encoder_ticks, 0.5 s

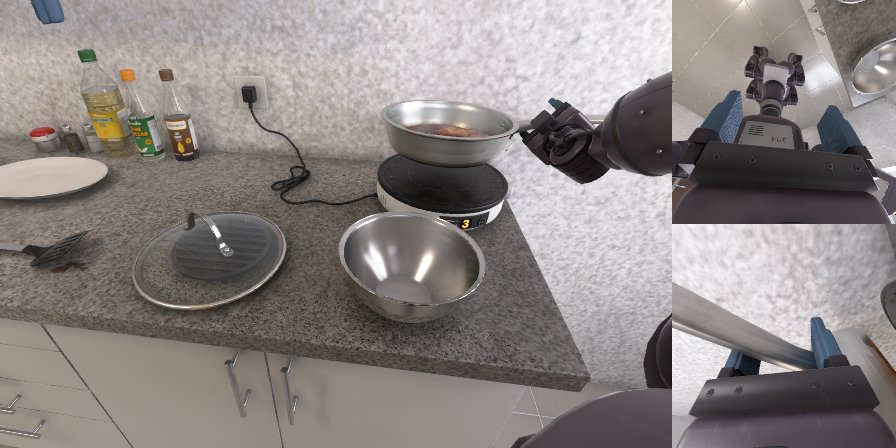R joints 59 115 -93 97 -26 -49 -83, 503 -807 1099, 73 -68 -1, 39 43 -81, 61. L joints 130 49 -72 103 -53 97 -93, 460 -10 1333, 0 0 -100, 0 -100 0, 94. Torso joints 216. Camera 191 -54 1343, 65 -49 -58, -60 -80 0
2721,3352,993,3150,1751,1486,1104,61,3532,2602,1229,3216,1441,3155,988,94,216

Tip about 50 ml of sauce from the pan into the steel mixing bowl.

2720,3361,992,3155,1697,1507,1187,52,3531,2604,1229,3220,1442,3154,988,94,217
